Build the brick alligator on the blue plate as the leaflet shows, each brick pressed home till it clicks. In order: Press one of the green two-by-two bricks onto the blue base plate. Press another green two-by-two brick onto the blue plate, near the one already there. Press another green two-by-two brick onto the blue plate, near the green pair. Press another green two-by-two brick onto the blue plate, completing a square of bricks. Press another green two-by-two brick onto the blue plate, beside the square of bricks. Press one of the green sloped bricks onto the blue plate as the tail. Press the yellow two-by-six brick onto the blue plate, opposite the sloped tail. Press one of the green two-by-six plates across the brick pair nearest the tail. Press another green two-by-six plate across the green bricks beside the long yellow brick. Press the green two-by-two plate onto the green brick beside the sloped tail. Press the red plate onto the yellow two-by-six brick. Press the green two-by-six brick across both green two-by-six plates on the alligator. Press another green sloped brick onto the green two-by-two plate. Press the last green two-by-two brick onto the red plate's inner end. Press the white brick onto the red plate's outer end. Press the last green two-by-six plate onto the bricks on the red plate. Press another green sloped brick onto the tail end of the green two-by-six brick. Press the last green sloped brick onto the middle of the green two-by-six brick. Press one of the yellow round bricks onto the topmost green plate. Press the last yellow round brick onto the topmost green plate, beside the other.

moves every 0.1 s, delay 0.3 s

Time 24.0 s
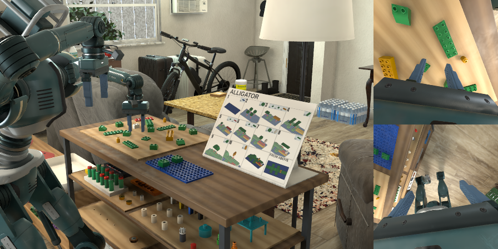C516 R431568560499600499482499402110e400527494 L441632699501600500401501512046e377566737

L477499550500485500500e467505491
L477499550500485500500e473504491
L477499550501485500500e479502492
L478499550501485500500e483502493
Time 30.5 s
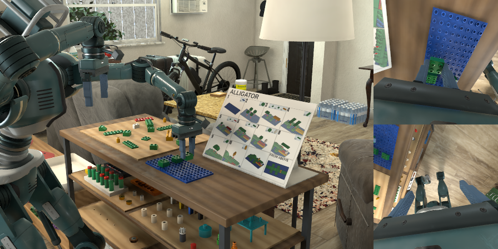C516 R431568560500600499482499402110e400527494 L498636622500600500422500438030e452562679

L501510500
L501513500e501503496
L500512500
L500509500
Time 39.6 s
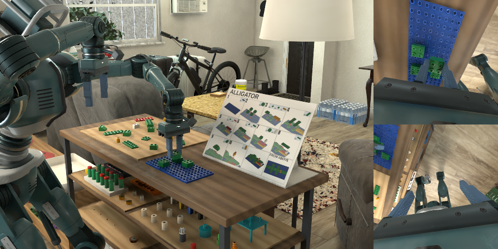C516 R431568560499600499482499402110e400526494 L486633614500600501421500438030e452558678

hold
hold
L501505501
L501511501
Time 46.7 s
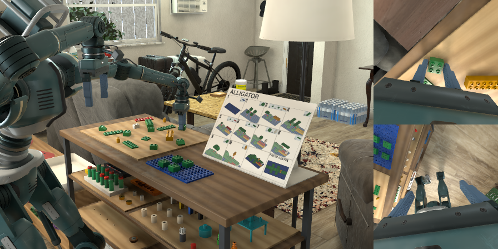C516 R431568560500600499482499402110e400527494 L493643743500600500476500403037e424567722

L500499500
L500494500
L500487498
L498478488500502500500
L496474476500504500500
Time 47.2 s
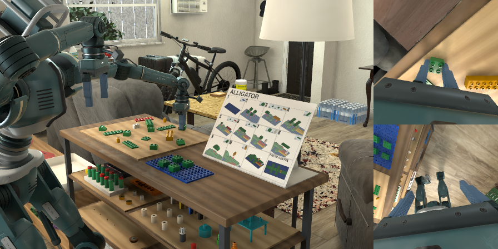C516 R431568560500600499482499402110e400527494 L493642743500600500476500403030e424566722

L494480463500507500500e485488509
Re499498499 L493490453499509501500e489491507
L492497448499509501500e493496504
L492499448500508500500e496498502
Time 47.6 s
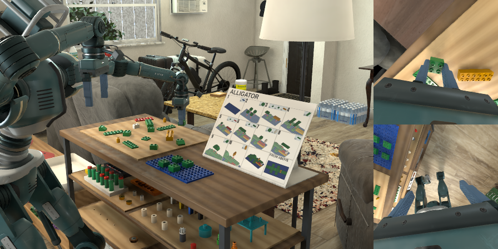C516 R431568560499600499482499402110e400527494 L492634738500600500473501404030e419563725

L492499448500509500500
L492500448499509501500
L492500447499509501500
L492500447500509500500
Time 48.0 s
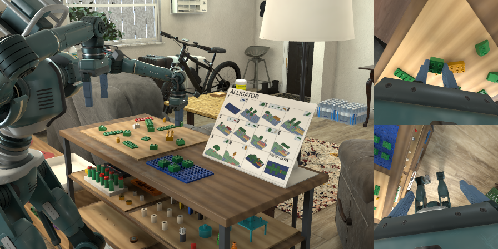C516 R431568560499600499482499402110e400526494 L488631713501600501459501409030e416560727

L492499449500509500500
L493499449499509500500e515494489
L492500447499509500500
L492499447500509500500
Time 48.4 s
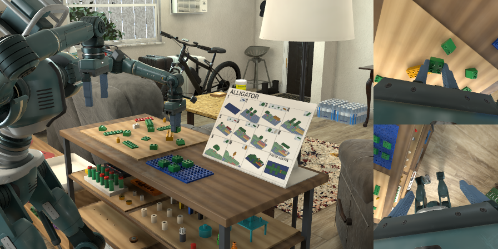C516 R431568560500600499482499402110e400526494 L485631693500600501448501414030e419560725

L492499447500509500500
L493500448499509500500
L493500448499509500500
L492501449500509500500
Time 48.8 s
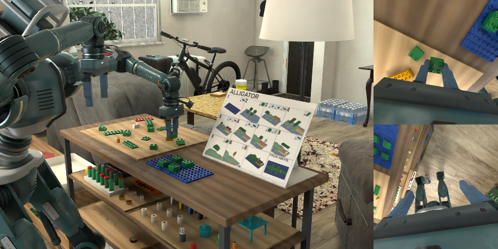C516 R431568560500600499482499402110e400527494 L482631671500600501437501422030e427558719

L492504451500509500500e524499470
L493508458500508500500e520498472
L496510472499505500500e514502479
L499510486499502500500
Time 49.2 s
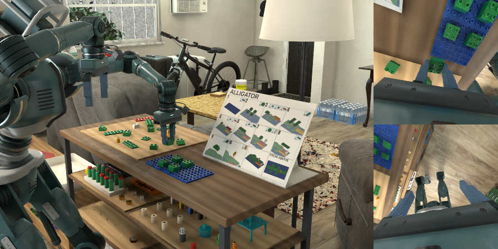C516 R431568560500600499482499402110e400527494 L478631648500600500427501432030e437557709

L500507496
hold
hold
hold
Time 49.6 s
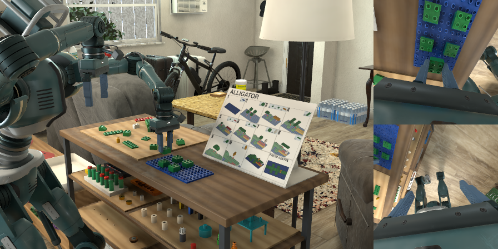C516 R431568560500600499482499402110e400526494 L476635635500600500422500438030e443558700

L500505500
L501510500
L501512500
L500511500
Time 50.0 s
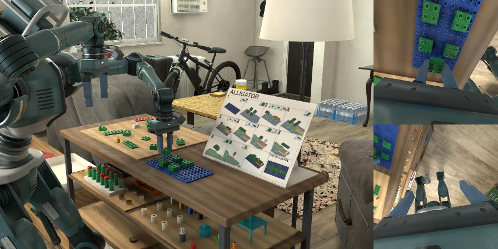C516 R431568560500600499482499402110e400526494 L476636635500600500422500438030e443558700

L500509499
L501506499
L501504499
L500504500
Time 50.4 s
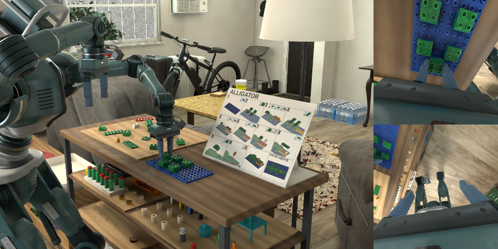C516 R431568560500600499482499402110e400526494 L477641635500600500422500438030e444561699

hold
hold
L499501501
L499501502
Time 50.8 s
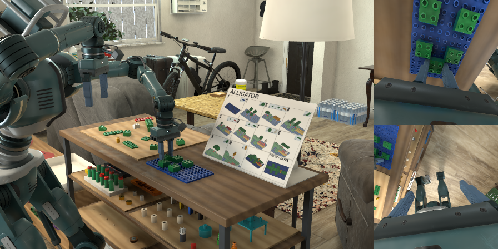C516 R431568560500600499482499402110e400526494 L477642635500600500422500438030e444562698

L500500501
L501500499
hold
L499501499
L499504500
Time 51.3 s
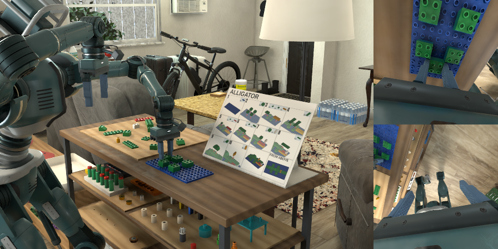C516 R431568560500600499482499402110e400526494 L477642635500600500422500438030e444562699

L499507500
L499510500
L500512500
L500511501
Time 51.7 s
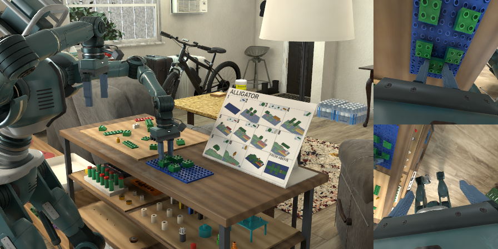C516 R431568560500600499482499402110e400526494 L477642635500600500422500438030e444562698

L500510501
L500507501
L499504501
L500503501
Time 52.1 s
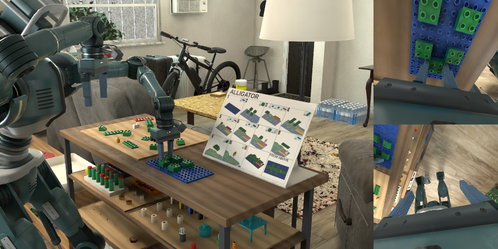C516 R430568560500600499482499402110e400526494 L477643635500600500422500438030e445562698

hold
hold
hold
L500501500500500500505
L500500500500500500510
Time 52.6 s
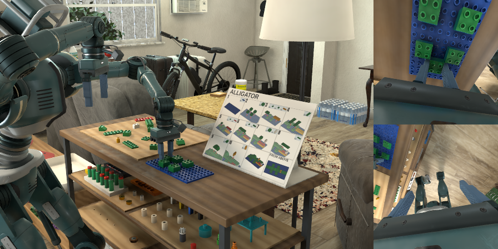C516 R431568560500600499482499402110e400526494 L477643635500600500422500438030e445562698

L500500500500500500509
L500498500
L500492500
L500486502500501500500
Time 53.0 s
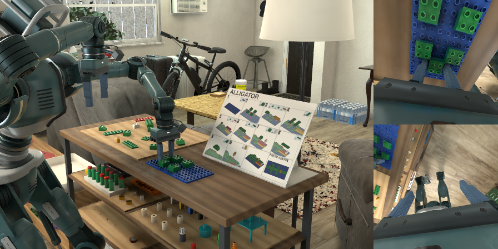C516 R431568560499600499482499402110e400526494 L477643635500600500422500438040e444562698

L497480514500503500500
L494476528500506500503
L491483541500508500500
L489492549500510501500
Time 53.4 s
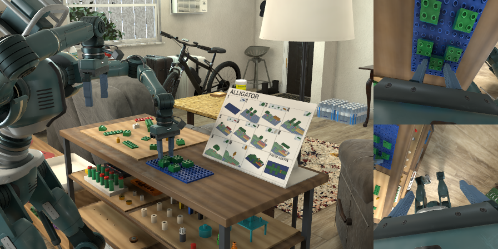C516 R431568560499600499482499402110e400526494 L477639636500600500421500439039e444561699

L489498554500511501500e464498538
L489499555500511500500
L488499554500511500500
L488499554500511501500
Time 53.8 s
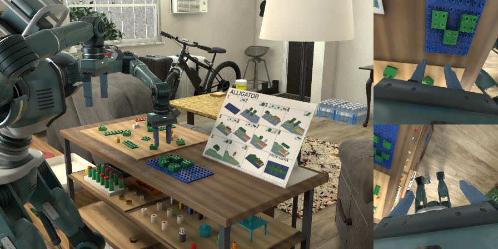C516 R431568560499600499482499402110e400526494 L473633654500600500414500449042e434558713

L489498555501511501500
L488499555501511500500
L488499554500511500500
L488499554500511500500
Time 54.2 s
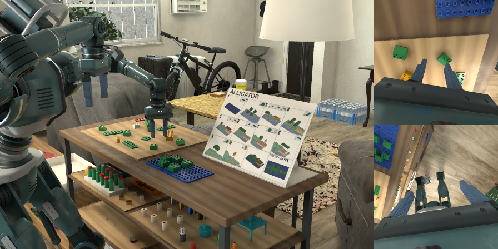C516 R431568560499600499482499402110e400526494 L468632678500600499407500464042e416559727

L488499554500511500500
L488499554500511500500e467508506
L488499554501511501500e471509504
L489500553501511501500e476508503
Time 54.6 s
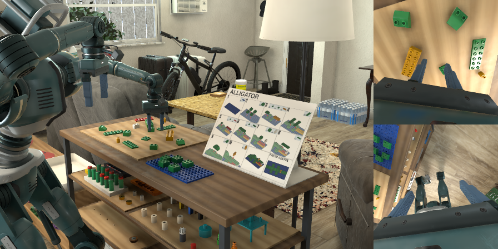C516 R431568560499600499482499402110e400526494 L462632704501600499402500482042e394563735

L489503552500511500500
L490507546500510500500
L493510531501507500500
L497511516
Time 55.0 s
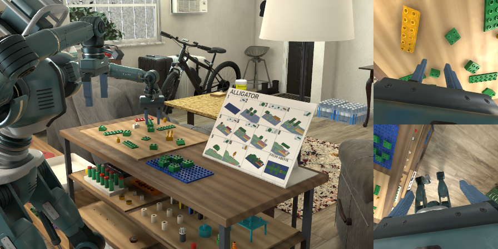C516 R431568560500600499482499402110e400526494 L458631725500600500400500496042e385566737

L499508506500501500500
hold
hold
hold
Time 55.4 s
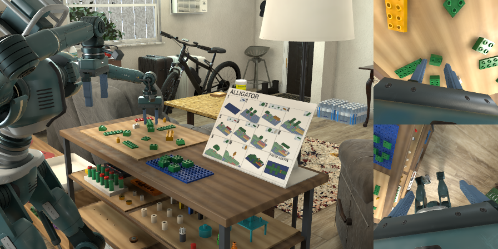C516 R431568560500600499482499402110e400526494 L455636736500600500400500504042e381566737

hold
L500506500
L500512500
L500514500
L500512500501500500495
L500509500
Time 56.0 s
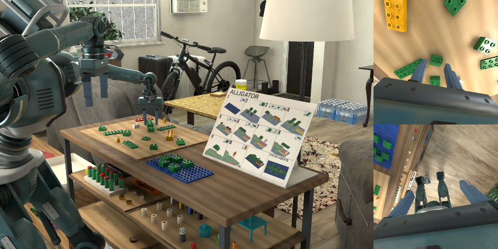C516 R431568560500600499482499402110e400526494 L455637736500600500400500505042e381566737

L500505500
hold
hold
L500500500500500500462
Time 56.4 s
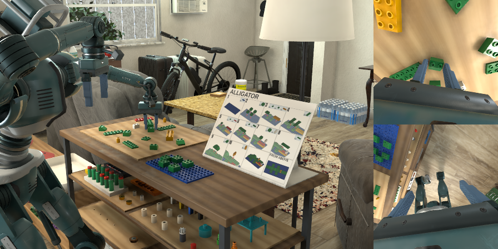C516 R431568560500600499482499402110e400526494 L455642736500600500400500505037e383566737

hold
hold
hold
L500499500
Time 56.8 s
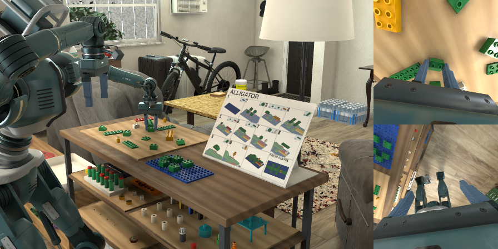C516 R431568560500600499482499402110e400526494 L455642736500600500400500505031e383566737

L500494500
L500486499
L501477491499498500500
L503473481499496500500
L507479466500493500500
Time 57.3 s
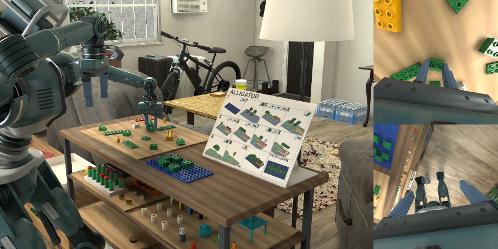C516 R431568560499600499482499402110e400526494 L455641736500600500400500505030e383566737

L509489454500490500500
L509497448500489501500
L509499447500489500500
L509500448500489500500
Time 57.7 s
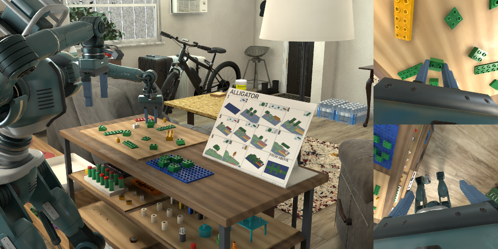C516 R431568560500600499482499402110e400526494 L457632728501600500400501499030e382565737

L510500447500488500500
L510500448500488500500
Re500500500 L509499448499489500500e535492489
L509499448499489500500
